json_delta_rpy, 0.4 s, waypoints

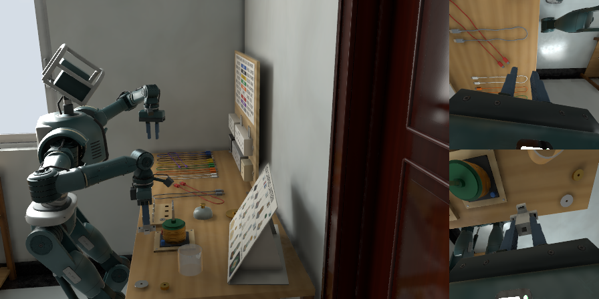R 333 -399 161, 1 0 -100, 6 -100 0, 24. L 340 231 281, 0 0 -100, -97 26 0, 27. Base. Camera 440 -1783 805, 11 95 -29, 99 -12 -1

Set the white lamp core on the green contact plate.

{"right": {"position": {"x": 78.7, "y": 114.9, "z": 75.2}, "rotation": {"roll": 0.2, "pitch": 0.2, "yaw": -3.6}, "grip": 0.16}, "left": {"position": {"x": 0.1, "y": 0.0, "z": -0.1}}, "base": {"forward": -0.2, "left": 0.1, "turn_left": 0.0}}
